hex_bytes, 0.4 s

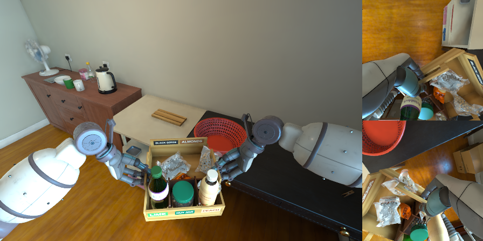R 136 538 412, -88 48 -9, 48 88 2, 4, tips 20 52 151, 29 75 154, 5 78 154. L -130 535 394, 88 47 6, 47 -88 4, 6, tips 20 -49 152, 28 -74 153, 4 -76 153. Base. Head 8 36. Camera 1541, 0 59 81, 100 0 0

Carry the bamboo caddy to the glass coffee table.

800800800800800800FFF800800800800800800800800800800800800800800800FF68008008008008008008008008007FE801807800800
